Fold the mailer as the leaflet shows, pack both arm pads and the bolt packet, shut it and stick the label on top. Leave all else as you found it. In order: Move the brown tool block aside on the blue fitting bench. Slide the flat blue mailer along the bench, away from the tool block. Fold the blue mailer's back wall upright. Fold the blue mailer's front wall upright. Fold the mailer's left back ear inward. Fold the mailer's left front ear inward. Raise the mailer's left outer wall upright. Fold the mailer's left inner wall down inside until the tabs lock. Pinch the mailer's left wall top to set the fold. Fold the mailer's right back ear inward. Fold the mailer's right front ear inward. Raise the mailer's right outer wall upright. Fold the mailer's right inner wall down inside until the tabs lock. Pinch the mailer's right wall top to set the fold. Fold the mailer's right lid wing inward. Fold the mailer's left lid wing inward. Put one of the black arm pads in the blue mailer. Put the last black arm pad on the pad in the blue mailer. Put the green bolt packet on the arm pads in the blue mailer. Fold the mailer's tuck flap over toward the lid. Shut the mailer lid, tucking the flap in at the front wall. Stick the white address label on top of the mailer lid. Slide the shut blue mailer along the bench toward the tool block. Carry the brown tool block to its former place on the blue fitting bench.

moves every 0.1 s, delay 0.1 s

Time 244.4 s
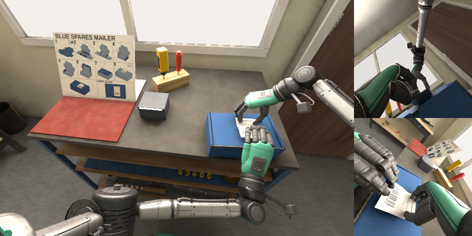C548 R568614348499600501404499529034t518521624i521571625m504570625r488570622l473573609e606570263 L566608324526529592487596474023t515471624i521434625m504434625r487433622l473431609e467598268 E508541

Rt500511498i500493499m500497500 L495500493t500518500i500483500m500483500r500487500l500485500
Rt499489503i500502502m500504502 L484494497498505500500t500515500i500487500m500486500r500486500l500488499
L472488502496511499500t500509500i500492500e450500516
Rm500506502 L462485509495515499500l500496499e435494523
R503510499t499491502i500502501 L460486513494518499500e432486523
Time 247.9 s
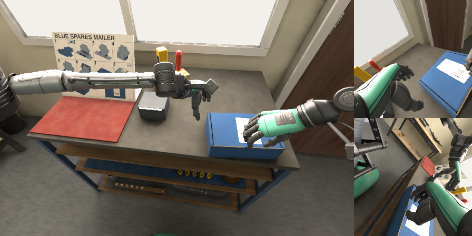C549 R563604315497599515400496507031t515524624i521570625m504570625r488570622l473573609e624562234 L523597347527596500459511410072t515497624i521409625m504410625r487409622l473407608e419541301 E508541

hold
L501500500
L500500500500500500500
hold
hold
hold
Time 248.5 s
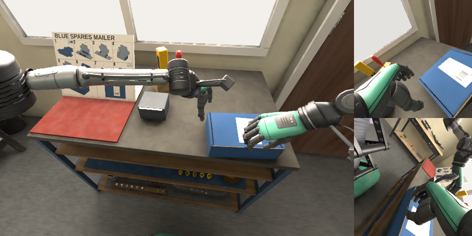C549 R563604313497599516400496505031t515524624i521570625m504570625r488570622l473573609e624562233 L525598347522598498467506406072t515497624i521409625m504410625r487409622l473407608e424541303 E508541

R500505494503495500500t500494500i500506500m500506500r500506500l500506500
R500511488506490500500t500488500i500511500m500512500r500511500l500511500
R500517484508486500500t500485500i500514500m500515500r500515500l500514500
R499521485508485500500
R500527491508486500500
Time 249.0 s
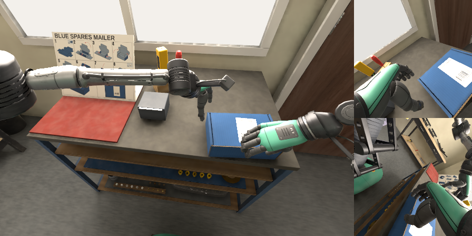C549 R563609309495597523401497490056t515512624i521582625m504583625r487583622l473586610e625561230 L525598347522598498466506406072t515497624i521409625m504410625r487409622l473407608e424541303 E508541

R500531497507487500500
R500533501507488500500
R500532503506489500500
R501527507505492500500
R501520510504494500500
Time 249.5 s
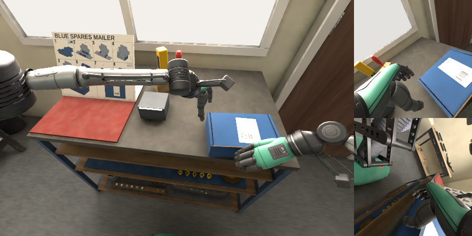C549 R563625309488594533405499468062t515508624i521585625m504586625r487586622l473588609e623566229 L525598347522598498466506406072t515497624i521409625m504410625r487409622l473407608e424541303 E508541

R501511515
R501504518
R502500522
R503499525500501500500
R503500528t498499500
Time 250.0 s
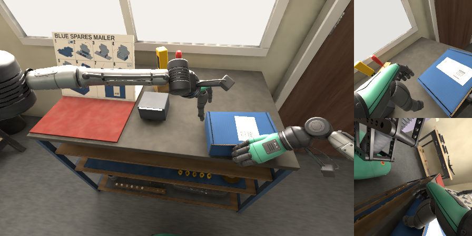C549 R564629318487593535406500465061t517509624i521585625m504586625r487586622l473588609e618573235 L525598347522598498466506406072t515497624i521409625m504410625r487409622l473407608e424541303 E508541

R503500528500502500500l499500500
R503500528t497499500
R503499527
R503499527500501499500l498499500e489500522
R503500527500502499500e489498522
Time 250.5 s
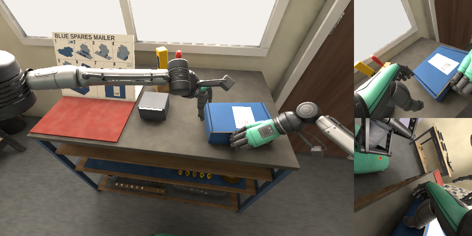C549 R565629332487593535406499467062t515509624i521585625m504586625r487586622l474589609e612576245 L525598347522598498466506406072t515497624i521409625m504410625r487409622l473407608e424541303 E508541

R503500528
R503500527500502500500l498498501
R503500527t499499500
R504500527t500499500
R504500526501502499500
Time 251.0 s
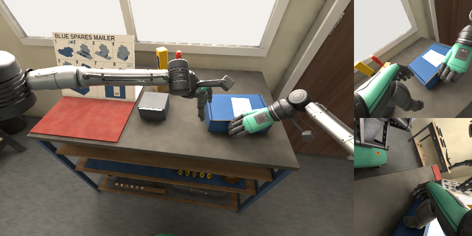C549 R567629346488593535405499469062t515508624i521585625m504586625r487586622l473589609e605576257 L525598347522598498466506406072t515497624i521409625m504410625r487409622l473407608e424541303 E508541

R503500524
R502500515
R501498504500501500500
R502491491499502500500
R505481482498505501500
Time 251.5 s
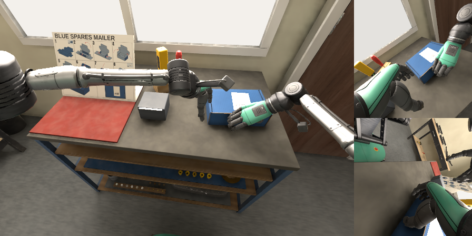C549 R568629353489593536404500471062t515508624i521585625m504586625r487586622l472588609e599574265 L525598347522598498466506406072t515497624i521409625m504410625r487409622l473407608e424541303 E508541

R509472484497510502500
R512469491495514503500l501501500
R513469497494517504500
R513471499493517504500
R513477500493517504500e512490492
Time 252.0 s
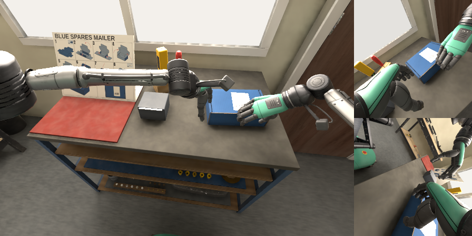C549 R573615348492595531400494493062t515508624i521585625m504586625r487586622l472588610e608572257 L525598347522598498466506406072t515497624i521409625m504410625r487409622l473407608e424541303 E508541

R512483500494517504500
R511489500494518504500
R510492500494518504500
R510495501494517503500
R510496501494517503500
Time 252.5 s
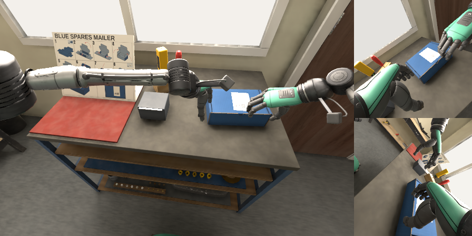C549 R579608347494597522404488525063t515508624i521585625m504586625r487586622l472588610e613569252 L525598347522598498466506406072t515497624i521409625m504410625r487409622l473407608e424541303 E508541

R510497501494517504500
R511498501494517504500
R511498501494517503500
R510497501494517503500
R510497501494517504500
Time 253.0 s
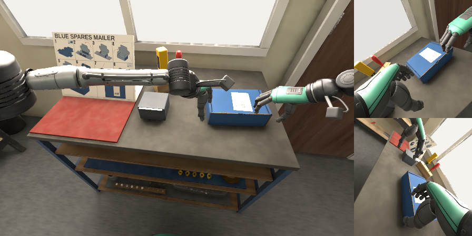C549 R585606348493599513417487554063t515508624i521585625m504586625r487586622l472588610e616568249 L525598347522598498466506406072t515497624i521409625m504410625r487409622l473407608e424541303 E508541

R510498501494518504500
R511498501494518503500
R511498501494517503500
R510498501494517504500
R510498501494517503500e505493496
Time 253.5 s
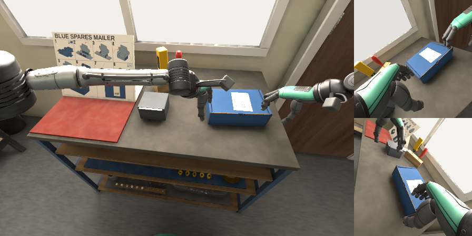C549 R590605348489599504439490578063t515508624i521585625m504586625r487586622l472588610e618566246 L525598347522598498466506406072t515497624i521409625m504410625r487409622l473407608e424541303 E508541

R511498501494517503500
R510497501494517503500
R509498500495514503500
R506498500496510502500
R504499500498506501500
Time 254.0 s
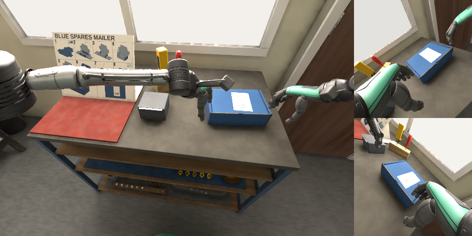C549 R595604348483599498463495593063t515508624i521585625m504586625r487586622l472588610e620564244 L525598347522598498466506406072t515497624i521409625m504410625r487409622l473407608e424541303 E508541

hold
hold
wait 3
R499500499
hold
hold
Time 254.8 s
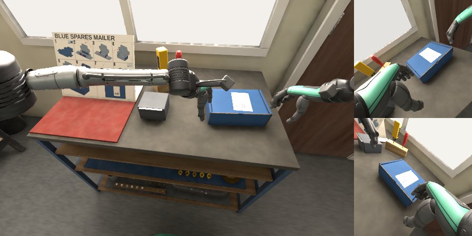C549 R595604348483598498467496594063t515508624i521585625m504586625r487586622l472588610e620563244 L525598347522598498466506406072t515497624i521409625m504410625r487409622l473407608e424541303 E508541

R500499500
hold
L500499500
R500499500
Re502502500 Le500503501
R500498500e503504500 L500499500e499506502
Re504507501 L500499500e498508503
Re504509501 Le498508504
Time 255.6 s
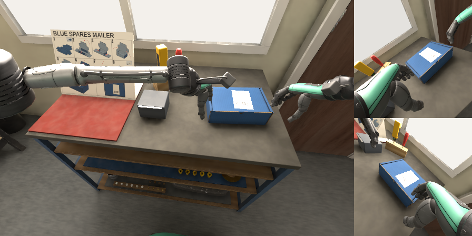C549 R595602347483598498467496594063t515508624i521585625m504586625r487586622l472588610e621562243 L525596346522598498467506406072t515497624i521409625m504410625r487409622l473407608e423540303 E508541

Re504511501 Le498510505
Re505513502 Le498511505
Re505514502 Le498513506
R500498500e505516503 L500498500e498514506
Re505515503 Le498514507
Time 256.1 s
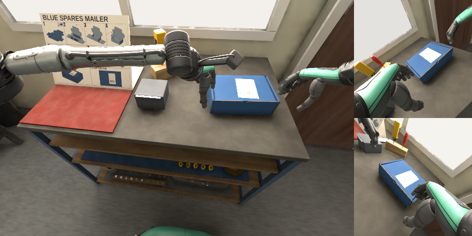C552 R594591343483598498467496594063t515508624i521585625m504586625r487586622l472588610e622557239 L524585342522598498467506406072t515497624i521409625m504410625r487409622l473407608e422535300 E508541

Re505516504 Le499515507
Re505517504 Le499516507
R500499500e505517505 Le499516508
Re505518506 Le500517508
Re504519507 Le500517508
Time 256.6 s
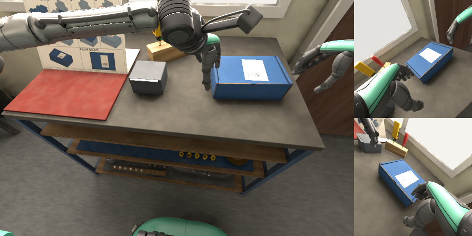C555 R593577336483598498467496594063t515508624i521585625m504586625r487586622l472588610e624551235 L523570335522598498467506406072t515497624i521409625m504410625r487409622l473407608e420528297 E508541

Re504519507 L500499500e501517508
R500499500e503517507 Le501515508
R500500500e503515507 L500500500e501513507
Re502513506 Le501510506
R500501500 L500501499
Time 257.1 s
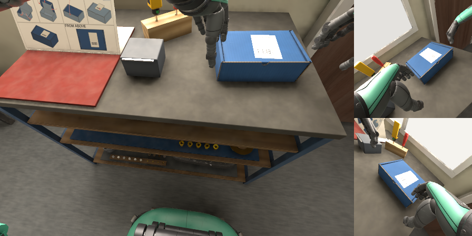C559 R592562330483598498466496594063t515508624i521585625m504586625r487586622l472588610e625546232 L522556329522598498467506406072t515497624i521409625m504410625r487409622l473407608e419522295 E508541

R500501500e501508503 Le501507503
Re501505501 L500500500
hold
hold
hold
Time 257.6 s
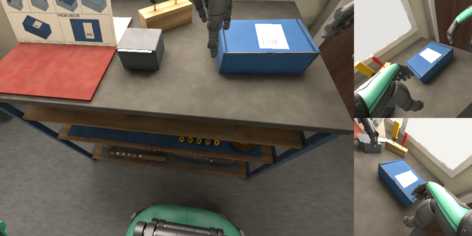C560 R592558328483598498466496594063t515508624i521585625m504586625r487586622l472588610e625545231 L522552327522598498467506406072t515497624i521409625m504410625r487409622l473407608e419521294 E508541

hold
hold
L500501500
B504500506
B510501517
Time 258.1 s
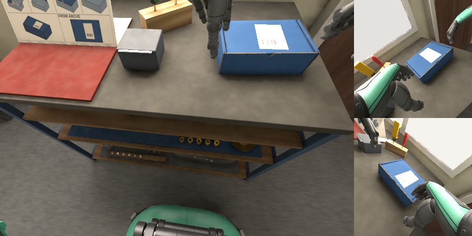C560 R592559328483598498466496594063t515508624i521585625m504586625r487586622l472588610e625545231 L522552327522598498467506406072t515497624i521409625m504410625r487409622l473407608e419521294 E508541

B518501530
B524502540
B529502549
B533503555
B535503559
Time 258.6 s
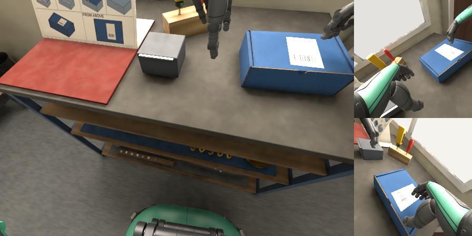C560 R592559328483598498466496594063t515508624i521585625m504586625r487586622l472588610e625545231 L522552327522598498467506406072t515497624i521409625m504410625r487409622l473407608e419521294 E508541

B535503559
B533502557
B530502551
B526502543
B520502533
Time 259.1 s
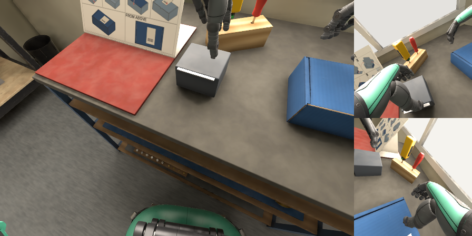C560 R592559328483598497466497594063t515508624i521585625m504586625r487586622l472588610e626545228 L522552327522598498467506406072t515497624i521409625m504410625r487409622l473407608e420521294 E508541

B513501522
B505500510
hold
hold
hold
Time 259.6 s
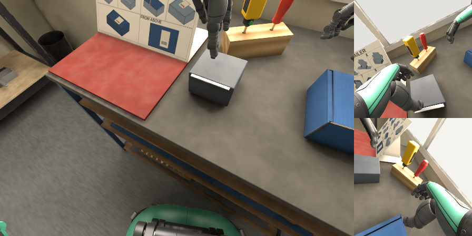C560 R592559328483598498466496594063t515508624i521585625m504586625r487586622l472588610e625545232 L522552327522598498467506406072t515497624i521409625m504410625r487409622l473407608e419522294 E508541

hold
hold
hold
hold
R501501511499502502500t500495500i500506500m500505500r500505500l500505498 L505503508500494499500t500505500i500495500m500495500r500495500l500496498
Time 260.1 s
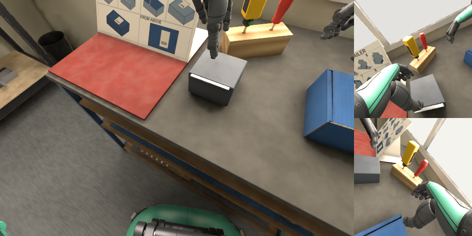C560 R592559328483598498466496594063t515508624i521585625m504586625r487586622l472588610e625545231 L522552327522598498467506406072t515497624i521409625m504410625r487409622l473407608e419521294 E508541

R501504523499505503500t500489500i500511500m500511500r500511500l500508497 L511507517499488498500t500510500i500489500m500489500r500489500l499492496
R501507533498507505500t500486500i500516500m500515500r500515500l500513494 L516510524499485497500t500514499i500489500m500485500r500486500l499489495
R502507536498508505500t500487499i500510500m500513500r500513499 L517510525499484497500r500489499
R502506538498508506500 L517510525499483497500i500495499
R502506538498508505500i500502500l499505497 L516510525499482497500i500497499
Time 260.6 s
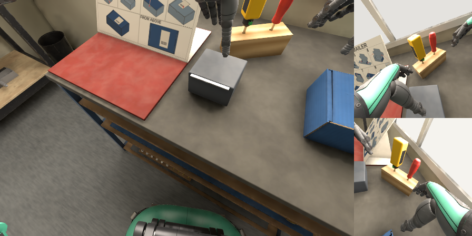C560 R593561341475597496476497597094t515492624i521601626m504602626r487603622l473598605e621549242 L529556337526597501489504401096t515511623i521397625m504394625r487394622l472396603e428523297 E508541

R503507538498508505500 L517511526500482496500e529502505
R502507537498509505500 L517511526500483495500e529502504
R500507535499508505500 L516511527500483494500e528505503
R496508532499506505500 L515512527500484494500e527508502
R491509526500503504500 L515512527501485493500e526509501
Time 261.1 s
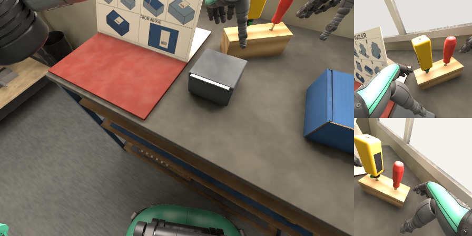C560 R593565360465593496489500599096t515490623i521603625m504604625r487604621l473599605e611549258 L537562351532594509520502402096t515512623i521394624m504394625r487393621l472396602e443524300 E508541

R486510520500500503500 L514513525502486493500e525509500
R484510514500498502500 L513513523502489491500e519510499
R483509510500498502500 L512513521502493490500
R484511507500498502500 L510514516503501489500
R485513505500498502500 L508515510504508488500
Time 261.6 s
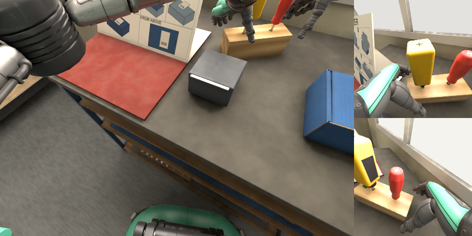C560 R585570369460591495488500599096t515490623i521603625m504604625r487604621l473599605e602548267 L545569364543588517538500407096t515512623i521394624m504394625r487393621l472396602e454530300 E508541

R487512503500499503500 L506513506504512488500
R489511500500500504500 L505512504504513488500
R491511499499500504500 L505511503504513489500
R491512499499500504500 L505511502503513489500
R491512499499500504500 L504510502503511491500
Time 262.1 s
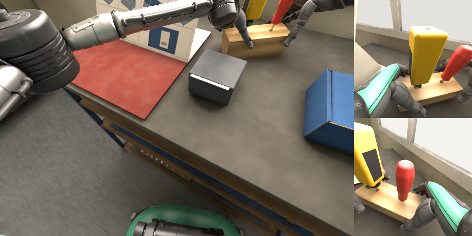C560 R579577370454589493487501599096t515490623i521603625m504604625r487604621l473599605e600552268 L549575367563577511517500402096t515512623i521394624m504394625r487393621l472396602e446539300 E508541

R491512499500500504500 L502508502502508493500
R494507499500500502500 L501503501501505496500
L500500500
hold
hold
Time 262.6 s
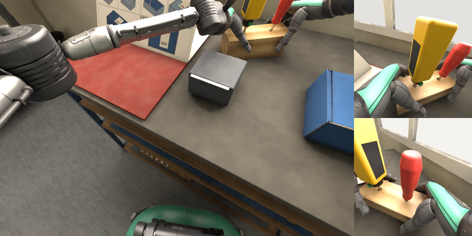C560 R576581370451587493487500599096t515490623i521603625m504604625r487604621l473599605e599555267 L550578367570571506507502400096t515512623i521394624m504394625r487393621l472396602e443543299 E508541

hold
hold
hold
L500499499
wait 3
Rt500508501i500494500m500495500r500494500l499495503 Lt500491501i500505501m500506500r500506500l500503502
hold
Rt500507501i500495500r500494500 Lt500492501i500505501m500506500r500506500
Rt500499500i500495500m500495500r500494500l500498501 Lt500494500i500506500m500506500r500506500l501503502
Rt500498500i500494500r500494500l500495502 Lt500494500m500506500r500506500l501504502
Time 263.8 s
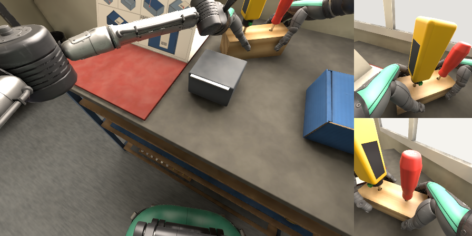C560 R576581370451587493487501599086t515497624i521597625m504599625r487598621l472594607e599555267 L550578367570571506507502400089t515503624i521399625m504400625r487399621l472399604e443543299 E508541

Ri500495500m500495500r500494500l500490502 Lt500495500i500504500m500506500r500506500
Ri500495500m500495500r500494500l500496501 Lt500494500i500505500m500506500r500506500l500502501
Ri500494500m500495500r500494500l500495500 Lt500494500i500505500m500505500r500506500l500504502
Rm500495500r500494500l500496500 Lt500499500i500505500m500505500r500506500
Ri500495500m500495500r500494500 L500499500i500505500m500505500r500506500l500504502
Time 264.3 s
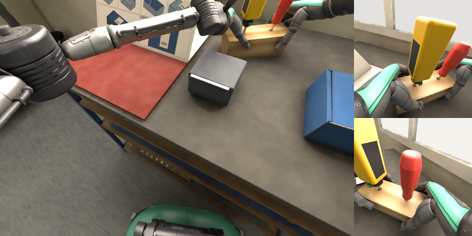C560 R576581370451587493487501599080t515495624i521588625m504591625r487589621l472587609e599555267 L550578367570571506507501400073t515497624i521408625m504409625r487409621l473403606e443543299 E508541

Ri500495500m500495500r500495500l500496500 Li500505500m500505500r500506500l500504502
Ri500495500m500495500r500495500l500496500 Li500505500m500505500r500506500l499500500
Ri500500501m500495500r500500501l500496500 Li500505500m500505500r500505500l500499499
Ri500501500m500495500l500496500 Li500505500m500505500r500500501
Rm500498500r500501500l500501500 Lt500491501i500502500m500501500r500501500l500502501
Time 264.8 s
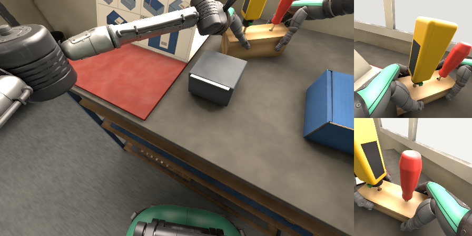C560 R576581370451587493487500599075t515494624i521584626m504584626r487583622l472579609e599555267 L550578367570571506507502400067t515498624i521415625m504416625r488417621l473408608e443543299 E508541

Rt500514502i500493499m500497499r500499500 Lt501477500i500508500m500503500r500502500
Rt501527502i500487499m500494499r500497499 Lt502465497i500514499m500506499r500504500l499501501
Rt501536500i500482498m500490498r500496500l500499500 Lt502463495i500517498m500509498r500505500
Rt501531499i499481498m500488498r500494499 Li500518498m500510498l500502501
Ri499479497m500487497l501498500
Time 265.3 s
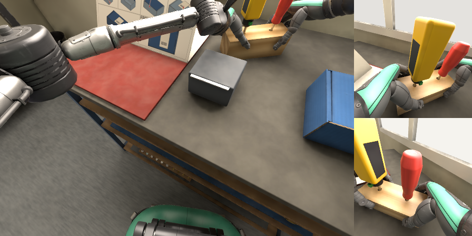C560 R576580370451587494487500599065t515504626i521584625m504584626r487584622l472580609e599555267 L550578367570571506507502400064t516495625i521416625m504416625r487417622l472410609e443543299 E508541

Rt501528498l501498500 Ll501501500
Rl501498500 Lt501465495
hold
Lt500465495l500502500
hold
hold
Ll500502501
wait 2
Ll500501500
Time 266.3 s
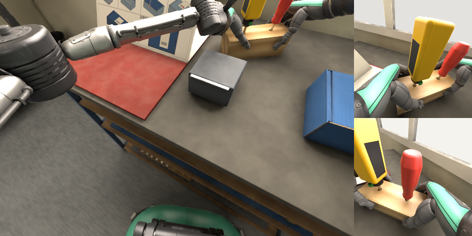C560 R576581370451587494487500599064t515504625i521583625m504583625r487584621l472578609e599555267 L550578367570571506507502400064t515495625i521416625m504416625r487417622l473413610e443543299 E508541

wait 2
R500496499t500528499r501494500 L500496499
R501490499 L500490499e499493501
R501483498 L501483498e499490502
R501479497 L501478498e498489501
R500478496 L499477496e498491501
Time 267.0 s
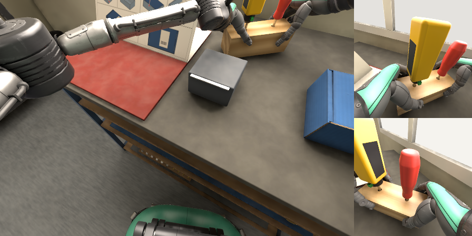C560 R577577369451587493487500599064t515504625i521583625m504583625r488583622l472578609e599553266 L551574366570571506507501400064t515495625i521416625m503416625r487417622l473414610e443541299 E508541

R500479498 L499478497e499491501
R500485498 L499484498501500500500e499494501
R501493498m501489498r500494499 Le500497501
hold
hold
